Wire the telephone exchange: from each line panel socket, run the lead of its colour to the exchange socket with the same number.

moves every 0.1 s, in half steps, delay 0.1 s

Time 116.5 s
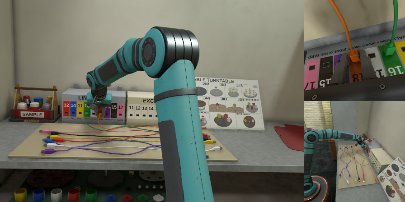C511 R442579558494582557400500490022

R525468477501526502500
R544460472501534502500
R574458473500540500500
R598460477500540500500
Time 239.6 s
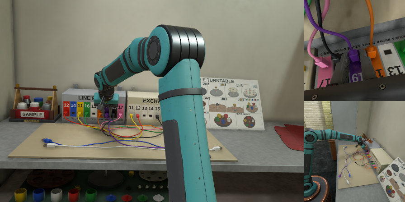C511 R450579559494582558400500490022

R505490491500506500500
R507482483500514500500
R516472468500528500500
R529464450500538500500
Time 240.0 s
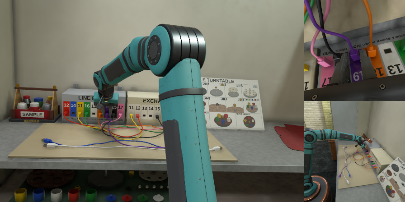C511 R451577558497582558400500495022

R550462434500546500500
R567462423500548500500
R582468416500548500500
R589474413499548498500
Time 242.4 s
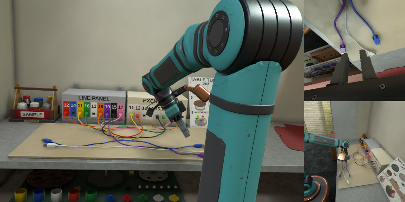C511 R539573481557582497506500600022

R561524451499538498500
R543520464498530501500
R525512479
hold
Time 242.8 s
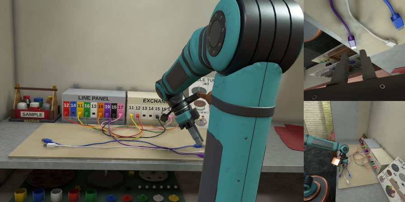C511 R551578471554582483531500595022

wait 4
R499498498
R497498499
hold
hold
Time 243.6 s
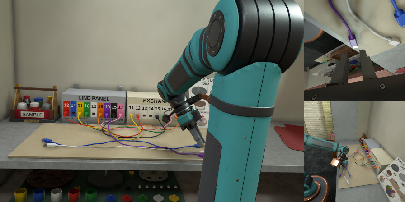C511 R552578471554582481533500595022

hold
R507512497
R513526494
R513540496
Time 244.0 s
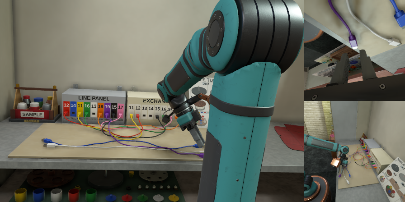C511 R552579471554582481533500595022

R510542497502502499500
R505538497
R503530496
R501518497
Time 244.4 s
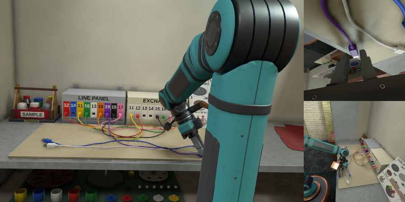C511 R554586470554582481533500594022

hold
hold
hold
R499498498500500500478
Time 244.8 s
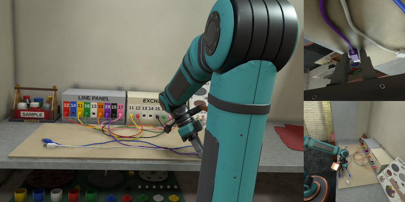C511 R554588470554582481534500594022

hold
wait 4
R500496500500498500500
R500486504500492500500
R501472511500484500500
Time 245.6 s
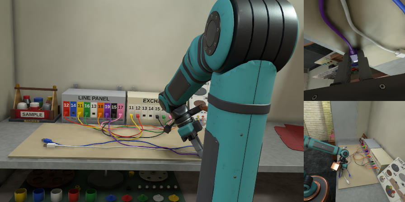C511 R554588470554582481533500594014

R498458528500474500500
R496452546500464500500
R493452563502456499500
R493458572502452499500
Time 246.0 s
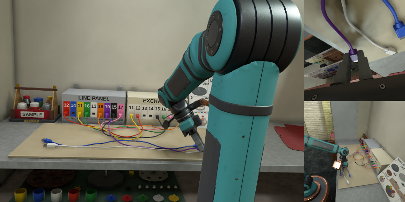C511 R553583475556582488521500598014

R492464579502450499500
R492470581502450499500
R493474583502450499500
R492478581502450499500
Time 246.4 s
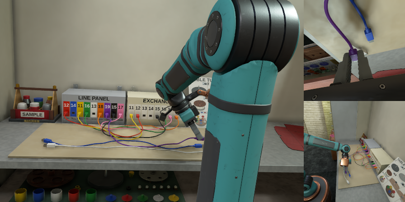C511 R552576488557582504492500600014

R493480583502450499500
R492482584502450499500
R492484584503450501500
R492486584503452501500
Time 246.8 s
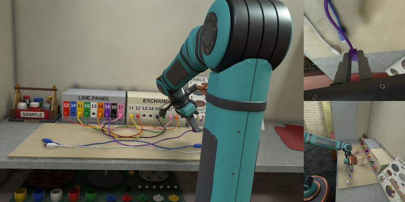C511 R551573502554582521464501593014

R492488586501452502500
R494488585500450500500
R494490585502450499500
R492492584503450501500
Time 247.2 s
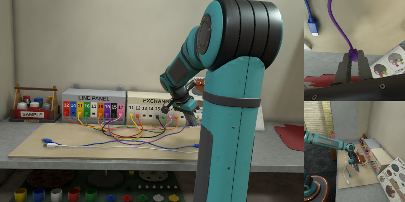C511 R550571517546582535439501579014

R492494586503450501500
R492496586503450501500
R493498588503450501500
R494498585503452501500
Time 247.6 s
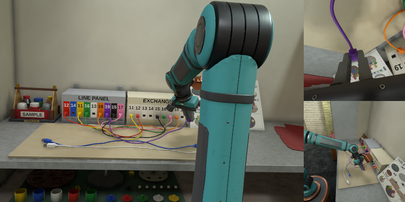C511 R549571530535582545420501561014

R494502585501452502500
R492504586501452502500
R492510586501450502500
R492514581502450499500
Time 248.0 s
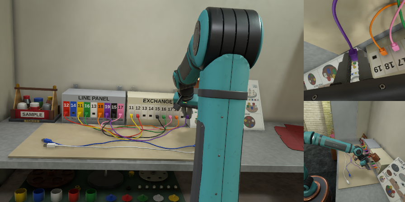C511 R548571545521582553407500536014

R493522574503452501500
R495528563503454501500
R497528546503462501500
R498524528502470499500
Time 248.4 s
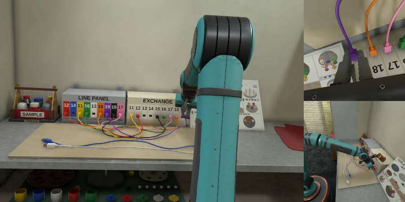C511 R547574559504582557400500507014

R498512514502482499500
hold
hold
hold
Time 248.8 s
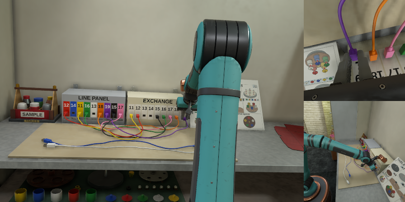C511 R547579564495581558400500490014

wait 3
R496496497
R496496497498500501500
hold
R498498496
hold
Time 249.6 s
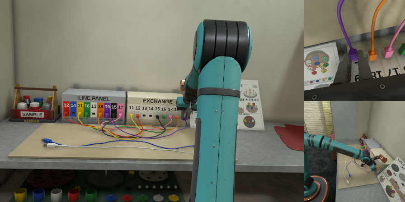C511 R546578564494582558400500490014

hold
hold
R498496501
R497496504502500499500
R496498506
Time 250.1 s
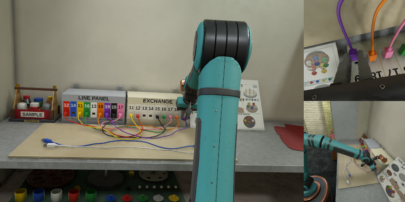C511 R546579564494582557400500490014

R495498509
R496498511
R497496512
R497496512
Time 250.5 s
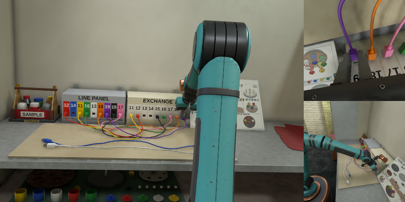C511 R546579566495582558400500490014

R498496514
R498498514
R498498514
R498498514
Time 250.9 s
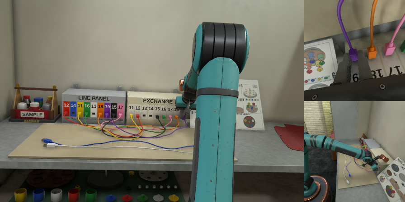C511 R546579568495582557400500490014

R497498517
R496498515
R498498514
hold
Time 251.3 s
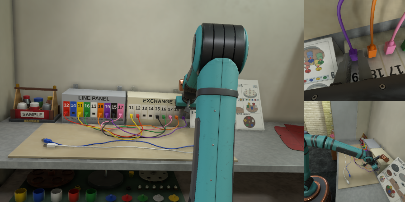C511 R546579569495582556400500490014

hold
R499498503
R500498496
R499498494
hold
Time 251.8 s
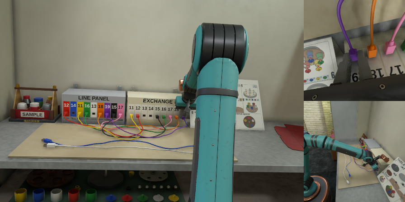C511 R546579569495582557400500490014

hold
R500498496500500500510
R500496496500500500508
R498496496
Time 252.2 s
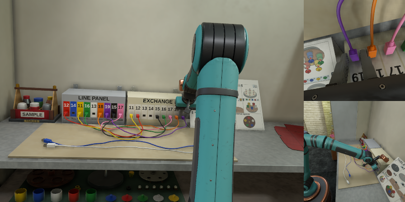C511 R546579569495581558400500490024

hold
R498496496500498500500
R498490492500494500500
R496482482500486500500
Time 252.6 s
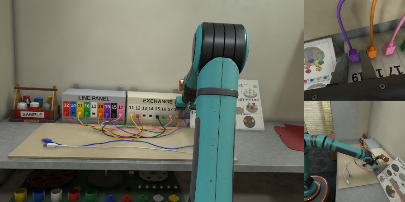C511 R546579569494581558400500490022

R484472466500482500500
R469466450500480500500
R446462437500480500500
R425462427500478500500
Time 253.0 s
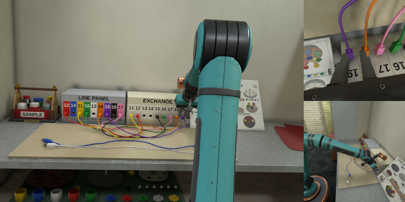C511 R544575564489582557402500481022

R409470422500478500500
R398474422500478500500
R394480422500480500500
R390484424498480501500
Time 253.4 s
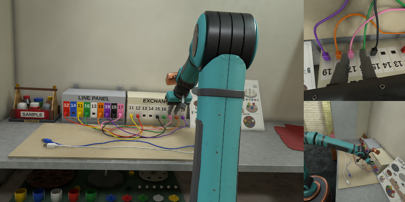C511 R527570551482581555405501468022

R388488425498478501500
R388490428498478501500
R388492428501478502500
R387492430501478502500
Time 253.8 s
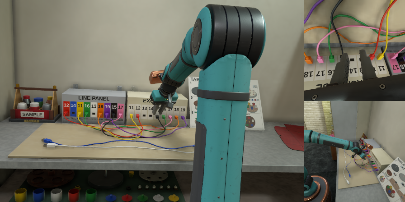C511 R508568539475582552410501456022

R387494430501478502500
R386496433498478501500
R385498431498480501500
R385500431498480501500
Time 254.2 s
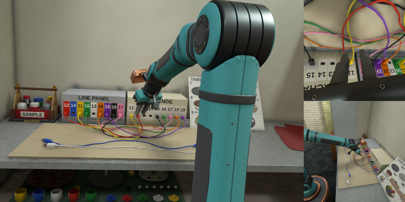C511 R489567527469582549416501445022

R386502433499478503500
R386502433501478502500
R385504436501478502500
R384504434500478500500
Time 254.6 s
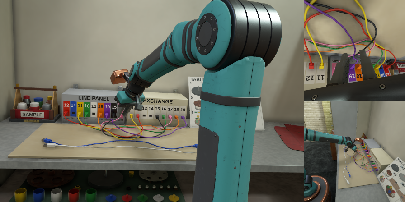C511 R472568518464582545423501437022

R384506434498478501500
R384508434498478501500
R385510436498478501500
R385510436498478501500
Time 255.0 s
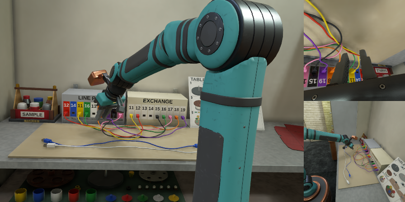C511 R452569507459582540431501428022

R387512435501478502500
R387514435501480502500
R387518435501480502500
R388520438498480501500
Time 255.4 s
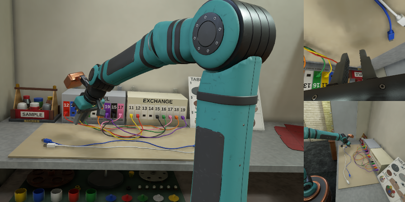C511 R432572496454582535441501420022

R399522442498478501500
R413522449498478501500
R434520460499478503500
R453516472499480503500
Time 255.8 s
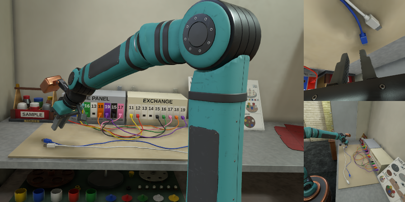C511 R414576487451582529451501413022

R474510483499486503500
R489502492500492500500
hold
hold
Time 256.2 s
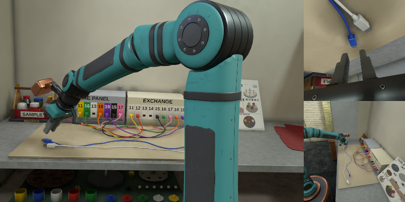C511 R408578483448582524459501409022

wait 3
R504496500
R506496499
R506496499
hold
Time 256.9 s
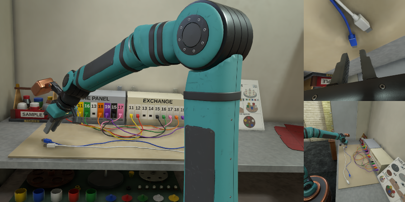C511 R408578483448582524459501409022

hold
hold
R498512501
R492526502500502500500
R490540503
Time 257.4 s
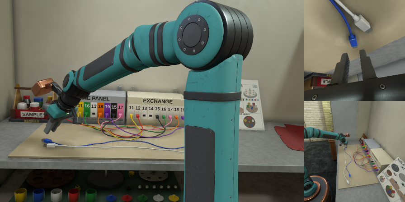C511 R408579483448582524459501409022

R494542501
R497536499501502502500
R502528499501504502500
R502516499
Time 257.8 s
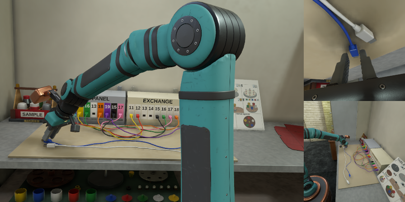C511 R407586484448582524458500409022

hold
hold
hold
R501496497500500500478
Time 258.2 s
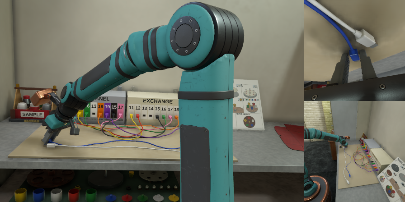C511 R407588484448582525457500410022

hold
hold
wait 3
R503494501
R504484503500506500500
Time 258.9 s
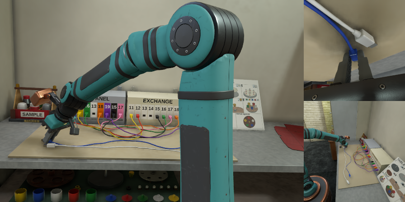C511 R406588484448582525457500410014

R504470509500514500500
R503454525500526500500
R505442547501536502500
R506438577501542502500
